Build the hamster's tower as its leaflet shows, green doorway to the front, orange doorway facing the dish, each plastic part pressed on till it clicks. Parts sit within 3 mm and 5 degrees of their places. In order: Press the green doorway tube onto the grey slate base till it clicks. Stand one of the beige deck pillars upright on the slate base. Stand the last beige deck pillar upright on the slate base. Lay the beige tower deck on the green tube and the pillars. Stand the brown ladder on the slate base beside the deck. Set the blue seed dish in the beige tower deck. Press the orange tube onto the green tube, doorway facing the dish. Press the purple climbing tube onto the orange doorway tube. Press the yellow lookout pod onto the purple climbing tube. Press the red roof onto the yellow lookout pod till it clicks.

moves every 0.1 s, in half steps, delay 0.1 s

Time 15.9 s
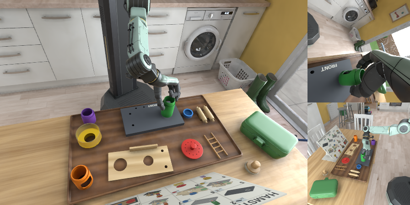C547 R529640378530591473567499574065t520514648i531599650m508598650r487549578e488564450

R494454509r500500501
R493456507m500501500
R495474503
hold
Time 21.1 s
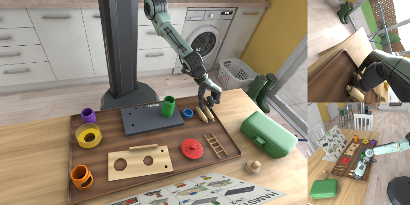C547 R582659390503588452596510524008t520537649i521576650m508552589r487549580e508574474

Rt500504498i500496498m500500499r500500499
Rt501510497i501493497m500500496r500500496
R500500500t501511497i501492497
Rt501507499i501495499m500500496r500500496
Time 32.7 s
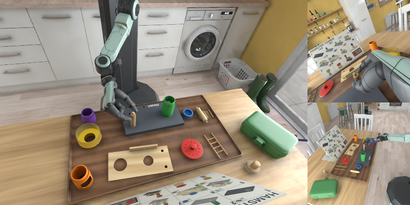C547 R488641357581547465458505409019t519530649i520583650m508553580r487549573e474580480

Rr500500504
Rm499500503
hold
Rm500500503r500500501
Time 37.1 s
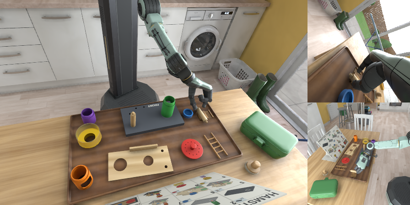C547 R571656387518588456595496530016t520532649i520581650m508553590r487548580e501575472

R500516500
R500508500
hold
hold
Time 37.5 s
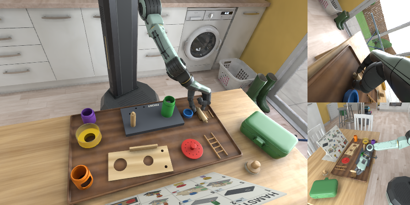C547 R571659387518588456595496530016t520532649i520581650m508553590r487548580e501575471

Rt500502500i500498500
Rt500506500i501495500
Rt500509500i501492500
Rt500510500i501489500
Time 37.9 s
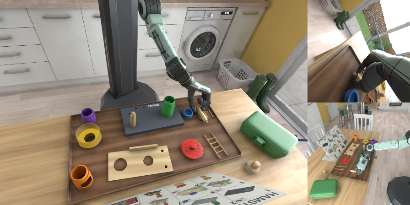C547 R571659387518588456595496530012t520535649i521578650m508553590r487548580e501575471

Rt500504500i500495500
Rt500502499i500496499
Rt501507497i501493497m500500497r500500497
Rt501512496i502489496m500499496r500500496
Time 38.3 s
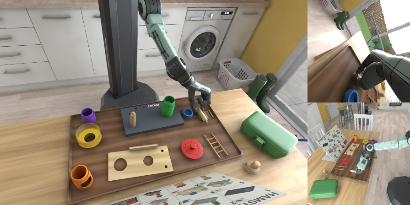C547 R571659387518588456595496530007t519538649i521575651m508553590r487548580e501575471

R500500500m500500496
Rt501512497i502488497m500500496r500500496
Rm500500496
Rm500500496r500500497
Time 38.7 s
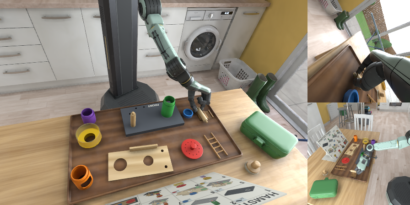C547 R571659387518588456595496530006t519539649i521574650m508553585r487548576e501575471

Rm500500496r500501497
R500498500
R497478499m500500496r500501497
R492454498503502501500
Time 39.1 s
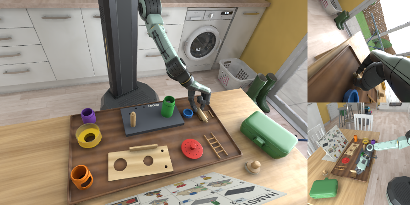C547 R571659387517588456595496530006t519539649i521574650m508553580r487549572e501575471

R477434494511516495500m500501497r500501497
R459420489521532491500
R446414483529542486500
R442414481533546481500m500501499r500501499
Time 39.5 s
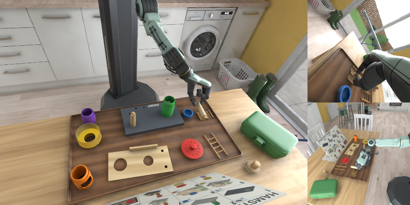C547 R566645386515591462598491518006t519539649i521574650m508554577r487550568e497578477

R440422482535548480500
R440428482535550480500
R437438481535550480500
R433444482533548478500
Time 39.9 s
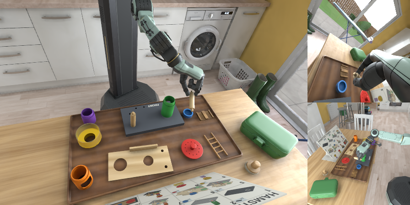C547 R553627383519596479594476477007t519539649i521574650m508555576r486551568e491580481

R429454482533548474500
R424464483533548474500
R420472483532546472500
R418480484531546470500
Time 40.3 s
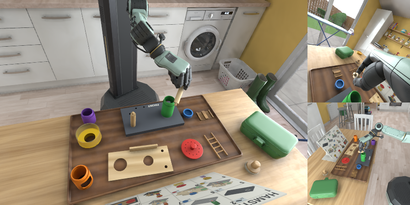C547 R535616380536593495569470434007t519539649i521574650m508555576r486551567e484581484

R415492486531546470500
R412500486528546470500
R410508487527546468500
R410516487529544467500
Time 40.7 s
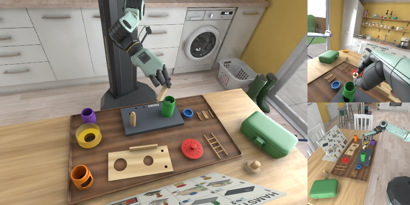C547 R517614377557582499534475409007t519539649i521574650m508555576r486551567e480583489

R407526486527542465500
R407538489525542465500
R415552491521540467500t502512497
R426560493518536469500
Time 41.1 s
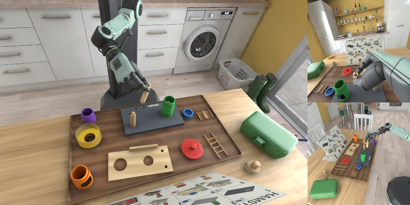C547 R499618375575566493502488401007t519539649i521574650m508555576r486551568e477583491

R437560496514530474500
R450556497511522481500
R467550497508514487500
R482540498503508493500
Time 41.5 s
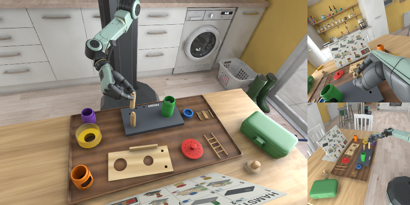C547 R485630374585550482478502402007t519539649i521574651m508555576r486551567e474582491

R492524498502504499500
hold
hold
hold
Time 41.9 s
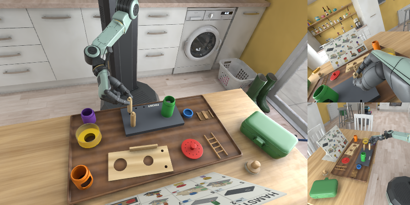C547 R483636373586548479474504403007t519539649i521574651m508555576r486551567e472582489

hold
R501504502499502498500
R501510502498502497500
R501512502496500498500
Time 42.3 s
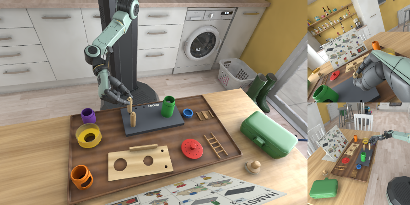C547 R483636373585547479474504404007t519539649i521574651m508555576r486551567e472582489

R500510500
R500510500
R500512500
R500510500
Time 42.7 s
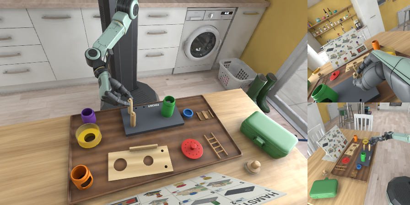C547 R483639373586546478474503403007t519539649i521574651m508555576r486551567e472582488

R500510500
R500510500
R500506500
hold
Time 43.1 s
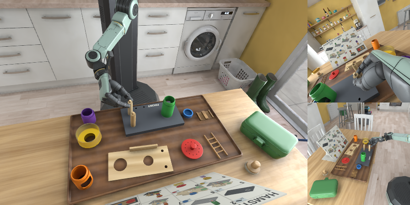C547 R483641373586546478474502403007t520539649i521574651m508555576r486551567e471581487

hold
Rt502507498i501493498
Rt500501500i500499500
Rt500499500i500501500
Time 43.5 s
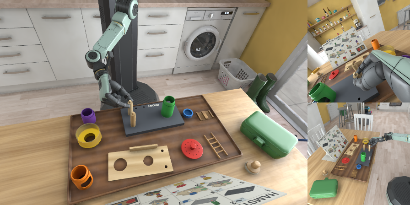C547 R483641373586546478474503404007t520539649i521574651m508555576r486551567e471581487

hold
Rt500499500i500501500
Rt500499500
Rt500496500i499504500
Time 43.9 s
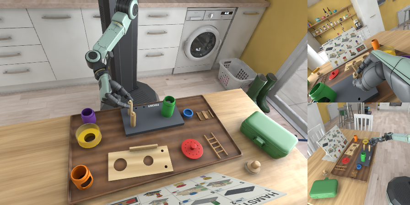C547 R483641373586546478474503404009t520537649i521576651m508555576r486551567e471581487

Rt500493499i499507499m500501504r500498505
Rm500498508r500499506
Rt500496500m500496508r500499506
Rm500498507r500499507
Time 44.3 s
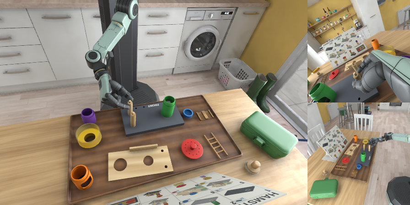C547 R483641373586546478474503404018t519531648i520583650m508553581r487550572e471581487

R497498499m500501504r500499506
R483490504i500499500m500502504r500499505
R467482507m500500503
R459478510m500500502
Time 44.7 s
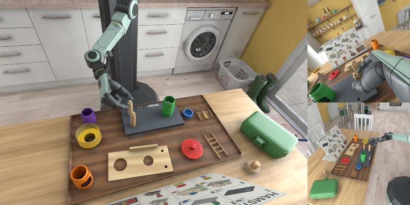C547 R482640374586546478474503403020t519530649i520583650m508553587r487549579e471581487

R463478510m500500502
R477488505
hold
hold
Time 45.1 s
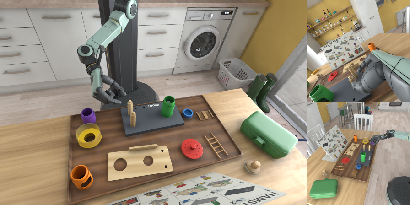C547 R474636376586546478474503404019t519530649i520583650m508553590r487548580e469581488

hold
hold
Rt500495501i500506502m499500505
Rt500483502i502517502m498505524
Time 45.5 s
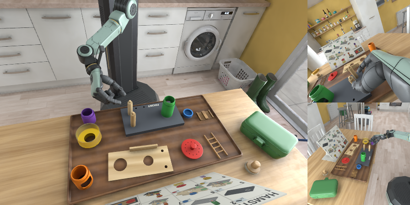C547 R474636376586546478474503404019t519530649i520583650m508553590r487548580e469581488

Rt500468501i505531501m497529549
Rt500464498i509535498m499556553
Rt500473496i508525497m502566534
Rt500486497i506512497m502540511
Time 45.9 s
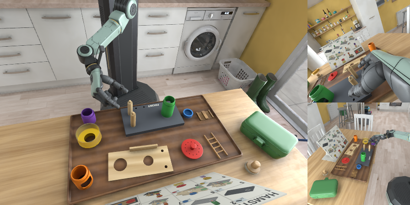C547 R474636376586546478474503403076t519501650i525613652m506577638r487548580e469581488

Rm502523501
hold
hold
hold
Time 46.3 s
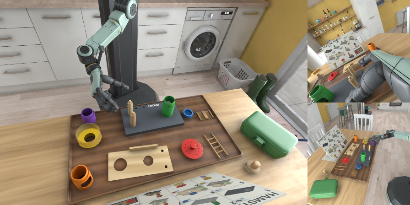C547 R474636376586546478474503404116t519487647i530620651m508624650r487548580e469581488

R501476502t500506501i500502499m500499499
R501452502t500509501i500498499m500495499
R500442500t500512501i500495499m500492500
R500446500t500511500i500493499m500490500
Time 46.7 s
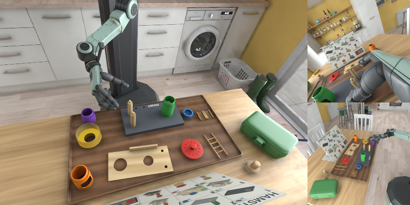C547 R474631376586546478474503404110t519492648i530619651m508624650r487548580e470582490

R500468500t500511500i500492499m500489500
Rt500511500i500491500m500489500
R499500498499500498500t500511500i500490500m500489500
R500500500t500511500i500489500m500489500
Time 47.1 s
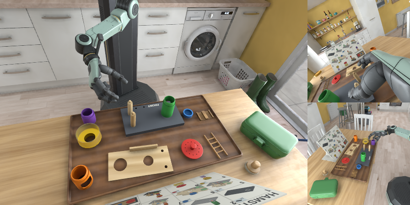C547 R474624376586546478474503404082t519508649i530607650m508609650r487548580e471582492

Rt500511500i500489500m500489500
Rt500510500i500489500m500489500
Rt500509500i500489500m500489500
Rt500508500i500489500m500489500
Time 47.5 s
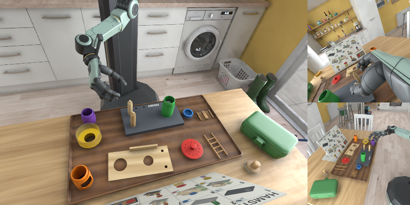C547 R474624376586546478474502404055t519521649i530593650m508595650r487548580e471582492

Rt500508500i500489500m500489500 B501500500
Rt500509500i500495500m500489500 B507500500
Rt500503500i500494500m500495500 B517500500
Rt500503500m500496500 B527500500
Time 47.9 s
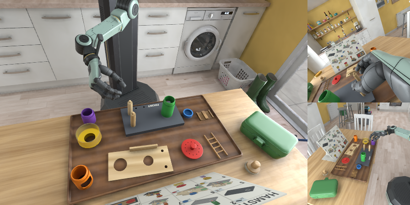C547 R475623375586546478474502404033t519530649i530582650m508581650r487548580e474582489

Ri500498500m500499500 B536500500
Rt500506499i500498499m500497499r500500498 B544500500
Rt500502500i500499500m500499500r500500501 B550500500
Rt500502500i500498500m500499500r500500501 B554500500
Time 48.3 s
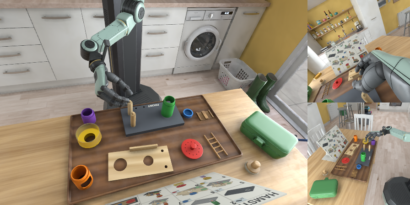C547 R485624363586546478474502404028t519532649i530579650m508579650r487549579e482582479

Rt500499500i500501500m500501500r500500501 B557500500
Ri501500500 B558500500
B556500500
B553500500
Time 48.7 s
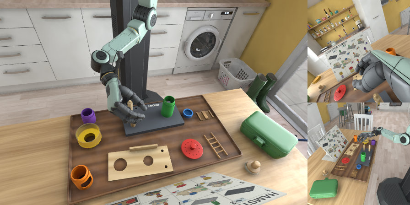C547 R503624341586546478474502404027t519534648i531579650m508579649r487549580e502582455

Rm500499500 B548500500
B542500500
B533500500
B524500500
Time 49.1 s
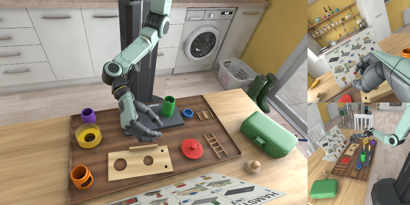C547 R514624327586546478474502404026t519533648i531578650m508579649r487549580e511582443

B514500500
hold
hold
R490500507502510503500 B500500500
